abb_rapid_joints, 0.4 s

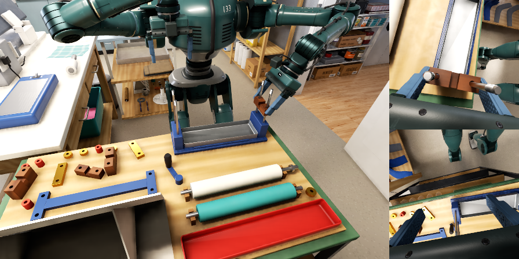R joints 106 52 -68 137 -57 105 -88, 254 -173 275, 0 0 -100, 0 100 0, 110. L joints 97 51 -100 113 110 -60 142, 416 104 145, -2 -50 -87, -100 5 0, 83. Torso joints 406. Base. Camera 934 -265 548, -73 18 -66, 25 97 -1
T_ROB_R: MoveAbsJ [105.9,51.7,-67.8,137.1,-56.9,105.0,-88.1], vmax, fine, tool0;
T_ROB_R: g_MoveTo 110.0;
T_ROB_L: MoveAbsJ [97.0,51.5,-99.6,112.8,110.2,-59.5,142.5], vmax, fine, tool0;
T_ROB_L: g_MoveTo 83.4;
Set_torso [406.1];
Set_base [0.0,0.0,0.0];

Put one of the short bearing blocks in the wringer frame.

T_ROB_R: MoveAbsJ [105.9,51.7,-67.8,137.2,-56.9,104.9,-88.1], vmax, fine, tool0;
T_ROB_L: MoveAbsJ [92.9,51.0,-101.9,112.3,106.3,-55.4,141.5], vmax, fine, tool0;
T_ROB_L: g_MoveTo 74.5;
